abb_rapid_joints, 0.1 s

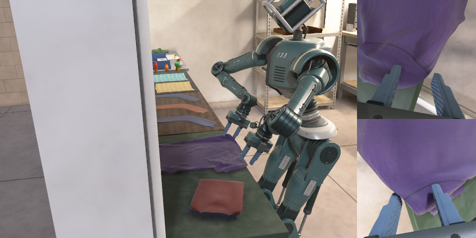R joints 66 41 -121 136 13 -85 23, 299 -144 825, 49 0 -87, 87 -1 49, 45. L joints 65 44 -122 137 9 -78 25, 294 135 824, 49 -10 -86, -87 -4 -49, 45. Torso joints 434. Base. Camera 752 1541 1555, -11 -93 -34, -99 14 -5
T_ROB_R: MoveAbsJ [65.9,41.1,-121.4,136.4,13.3,-85.2,23.1], vmax, fine, tool0;
T_ROB_R: g_MoveTo 44.7;
T_ROB_L: MoveAbsJ [65.1,44.2,-122.2,137.2,8.6,-78.3,24.6], vmax, fine, tool0;
T_ROB_L: g_MoveTo 44.8;
Set_torso [434.2];
Set_base [0.0,0.0,0.0];

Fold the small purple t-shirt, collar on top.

T_ROB_R: MoveAbsJ [66.1,40.9,-121.1,136.4,14.2,-85.6,22.9], vmax, fine, tool0;
T_ROB_L: MoveAbsJ [65.6,44.5,-121.9,137.3,9.9,-77.8,24.2], vmax, fine, tool0;
Set_base [0.1,0.1,0.0];
